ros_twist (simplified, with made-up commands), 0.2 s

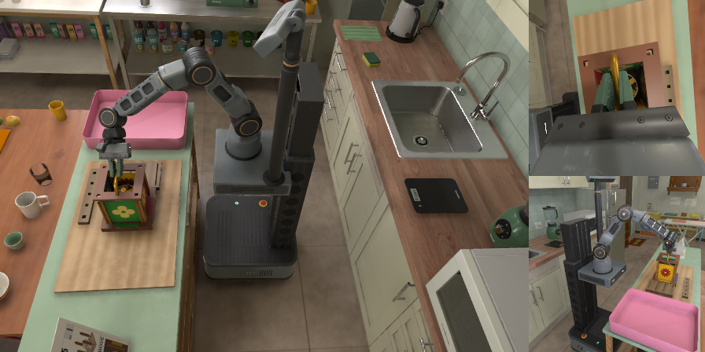R 503 267 257, -3 68 -73, 100 5 0, 11. Base. Camera 106 1133 1336, -8 -62 -78, -100 4 7

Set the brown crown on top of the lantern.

twist: {linear: {x: 0.002, y: 0.001, z: -0.025}, angular: {x: 0.00, y: 0.00, z: 0.00}}
gripper: {position: 0.000}
cmd_vel: {linear: {x: 0.000, y: 0.000}, angular: {z: 0.00}}
